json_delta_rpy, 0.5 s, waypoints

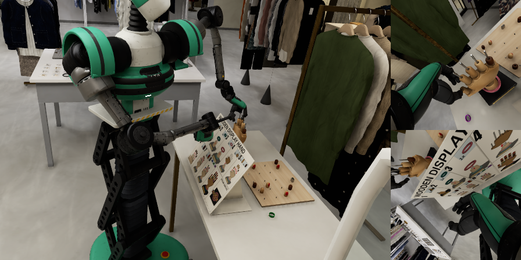R 99 292 260, -88 46 -12, 22 18 -96, 28, tips 15 25 124, 21 69 125, 4 68 125, -12 69 122, -28 71 109. L 76 616 186, -2 4 -100, -65 -76 -2, 20, tips 15 -28 124, 23 -63 125, 7 -64 125, -10 -43 56, -22 -42 51. Base. Camera 909 -697 937, -57 67 -48, 72 69 10

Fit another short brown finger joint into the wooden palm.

{"right": {"position": {"x": 0.0, "y": -0.3, "z": -0.2}, "thumb": {"thumb_x": 0.1, "thumb_y": -0.2, "thumb_z": 0.0}, "middle": {"middle_x": 0.0, "middle_y": 0.2, "middle_z": 0.4}, "ring": {"ring_x": 0.0, "ring_y": -0.1, "ring_z": 0.0}, "little": {"little_x": 0.1, "little_y": 0.4, "little_z": 0.0}}, "left": {"position": {"x": 64.9, "y": 33.4, "z": 34.6}, "rotation": {"roll": 1.9, "pitch": 3.2, "yaw": 14.0}, "grip": 0.29, "thumb": {"thumb_x": 0.0, "thumb_y": 3.0, "thumb_z": 0.0}, "index": {"index_x": 0.0, "index_y": -4.4, "index_z": 0.0}, "middle": {"middle_x": -1.0, "middle_y": -4.9, "middle_z": 0.0}, "ring": {"ring_x": 0.0, "ring_y": 1.3, "ring_z": 5.7}, "little": {"little_x": 1.2, "little_y": 3.6, "little_z": 6.3}}}
